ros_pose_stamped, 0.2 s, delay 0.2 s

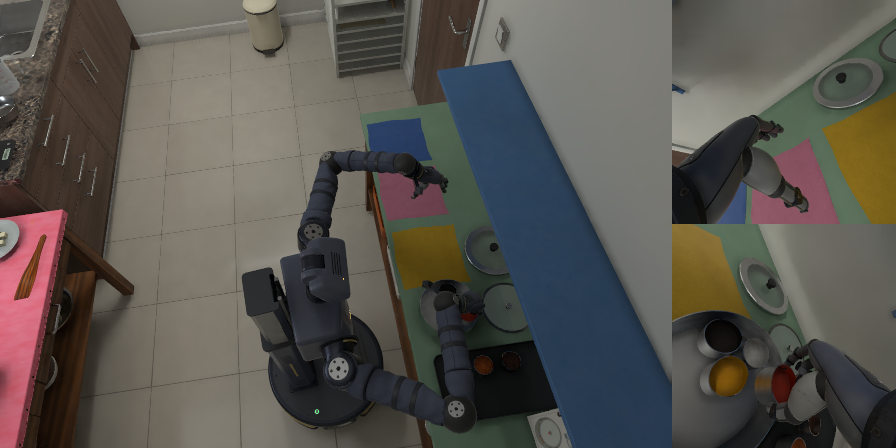R 516 -108 881, 11 -23 -97, 91 42 0, 38, tips 15 10 125, 15 81 126, 6 45 63, -10 43 56, -22 41 51. L 530 340 953, 0 0 -100, -100 0 0, 96, tips 15 12 123, 21 -106 124, 4 -106 125, -13 -107 122, -28 -104 102. Base. Camera 52 -527 2378, 7 50 -86, 97 -23 -6
right_pose: {position: {x: 0.5164, y: -0.1082, z: 0.8811}, orientation: {x: 0.533, y: 0.836, z: -0.070, w: 0.108}}
right_gripper: {position: 0.0379}
right_thumb: {thumb_x: 0.0150, thumb_y: 0.0104, thumb_z: 0.1245}
right_index: {index_x: 0.0152, index_y: 0.0813, index_z: 0.1258}
right_middle: {middle_x: 0.0061, middle_y: 0.0454, middle_z: 0.0627}
right_ring: {ring_x: -0.0099, ring_y: 0.0429, ring_z: 0.0557}
right_little: {little_x: -0.0217, little_y: 0.0413, little_z: 0.0509}
left_pose: {position: {x: 0.5301, y: 0.3399, z: 0.9527}, orientation: {x: 0.707, y: -0.707, z: 0.000, w: 0.000}}
left_gripper: {position: 0.0960}
left_thumb: {thumb_x: 0.0151, thumb_y: 0.0120, thumb_z: 0.1231}
left_index: {index_x: 0.0211, index_y: -0.1057, index_z: 0.1242}
left_middle: {middle_x: 0.0040, middle_y: -0.1062, middle_z: 0.1253}
left_ring: {ring_x: -0.0125, ring_y: -0.1069, ring_z: 0.1215}
left_little: {little_x: -0.0281, little_y: -0.1044, little_z: 0.1022}
base: {forward: 0.0000, left: 0.0000, turn_left: 0.000}

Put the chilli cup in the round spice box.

right_pose: {position: {x: 0.5166, y: -0.1081, z: 0.8711}, orientation: {x: 0.533, y: 0.836, z: -0.070, w: 0.108}}
right_gripper: {position: 0.0227}
right_thumb: {thumb_x: 0.0153, thumb_y: 0.0242, thumb_z: 0.1235}
right_index: {index_x: 0.0162, index_y: 0.0676, index_z: 0.1246}
right_middle: {middle_x: 0.0061, middle_y: 0.0450, middle_z: 0.0630}
right_ring: {ring_x: -0.0100, ring_y: 0.0424, ring_z: 0.0558}
right_little: {little_x: -0.0213, little_y: 0.0413, little_z: 0.0509}
left_pose: {position: {x: 0.5300, y: 0.3399, z: 0.9528}, orientation: {x: 0.707, y: -0.707, z: 0.000, w: 0.000}}
